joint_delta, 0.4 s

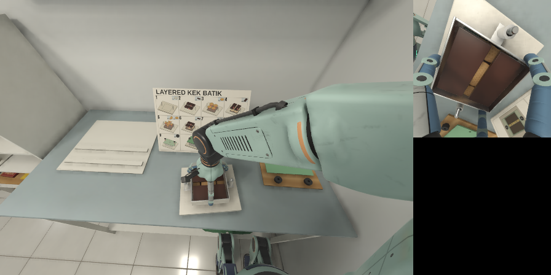R joints -38 3 123 -9 45 35, 278 224 885, -1 1 -100, 99 14 -1, 142, tips 0 -84 145, 75 43 144, -74 43 144. Torso joints 154. Base. Camera 59 216 1400, 64 5 -76, 8 -100 0

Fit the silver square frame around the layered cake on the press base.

R501504502499494501497t502509503i474493507m525490507 B500500500
